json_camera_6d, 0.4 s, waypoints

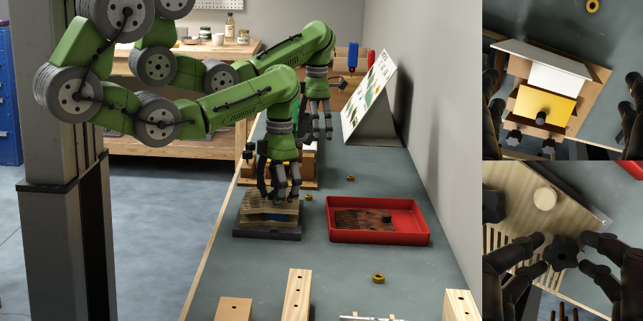R 82 77 1427, -1 95 32, 49 29 -83, 36, tips 18 -26 146, 18 26 147, -18 26 147, -18 -26 146. L 205 -90 1753, -1 95 32, 20 32 -93, 126, tips 18 74 147, 18 -74 147, -18 -74 147, -18 74 147. Base. Camera 620, 1 -95 -32
{"right": {"position": [0.082, 0.077, 1.427], "rotation": [0.874, -0.143, 0.464, 0.485, 0.285, -0.827], "gripper": 0.036, "thumb": [0.018, -0.026, 0.146], "index": [0.018, 0.026, 0.147], "middle": [-0.018, 0.026, 0.147], "ring": [-0.018, -0.026, 0.146]}, "left": {"position": [0.205, -0.090, 1.753], "rotation": [0.979, -0.057, 0.193, 0.201, 0.318, -0.926], "gripper": 0.126, "thumb": [0.018, 0.074, 0.147], "index": [0.018, -0.074, 0.147], "middle": [-0.018, -0.074, 0.147], "ring": [-0.018, 0.074, 0.147]}, "base": [0.000, 0.000, 0.000]}

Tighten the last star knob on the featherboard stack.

{"right": {"position": [0.083, 0.077, 1.427], "rotation": [0.876, -0.141, 0.462, 0.483, 0.286, -0.828], "gripper": 0.016, "thumb": [0.018, -0.018, 0.146], "index": [0.018, 0.017, 0.146], "middle": [-0.018, 0.017, 0.146], "ring": [-0.018, -0.017, 0.146]}, "left": {"position": [0.205, -0.090, 1.753], "rotation": [0.979, -0.057, 0.193, 0.201, 0.318, -0.926], "gripper": 0.126, "thumb": [0.018, 0.074, 0.147], "index": [0.018, -0.074, 0.147], "middle": [-0.018, -0.074, 0.147], "ring": [-0.018, 0.074, 0.147]}, "base": [0.000, 0.000, 0.000]}
